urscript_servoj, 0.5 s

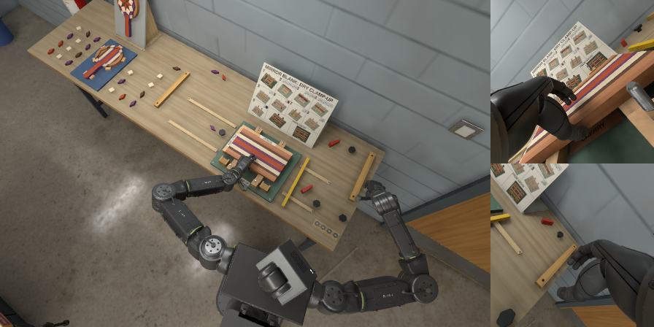R joints 80 68 -64 114 67 -81 45, 523 -290 231, -1 0 -100, 100 -1 -1, 41, tips 13 13 105, 20 66 105, 5 66 106, -8 33 56, -18 33 50. L joints 69 68 -99 116 -12 -35 96, 552 233 65, 50 -13 -86, -83 21 -52, 47, tips 12 -9 104, 20 -69 105, 5 -69 105, -8 -33 55, -18 -33 50. Torso joints 736. Base. Camera 23 65 1355, 37 14 -92, 34 -94 0
servoj([1.3889, 1.1805, -1.1107, 1.9983, 1.1720, -1.4082, 0.7857]) # right
rq_move(127) # right
set_thumb([0.013, 0.013, 0.105]) # right
set_index([0.020, 0.066, 0.105]) # right
set_middle([0.005, 0.066, 0.106]) # right
set_ring([-0.008, 0.033, 0.056]) # right
set_little([-0.018, 0.033, 0.050]) # right
servoj([1.2056, 1.1906, -1.7193, 2.0279, -0.2137, -0.6153, 1.6765]) # left
rq_move(107) # left
set_thumb([0.012, -0.009, 0.104]) # left
set_index([0.020, -0.069, 0.105]) # left
set_middle([0.005, -0.069, 0.105]) # left
set_ring([-0.008, -0.033, 0.055]) # left
set_little([-0.018, -0.033, 0.050]) # left
set_torso([0.736])
set_base([0.000, 0.000, 0.0000])

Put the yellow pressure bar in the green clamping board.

servoj([1.3899, 1.1806, -1.1100, 1.9984, 1.1731, -1.4094, 0.7853]) # right
servoj([1.3056, 1.2663, -1.7700, 2.1317, -0.1311, -0.6338, 1.6220]) # left
rq_move(112) # left
set_thumb([0.013, -0.011, 0.104]) # left
set_index([0.020, -0.068, 0.105]) # left
set_little([-0.017, -0.033, 0.049]) # left
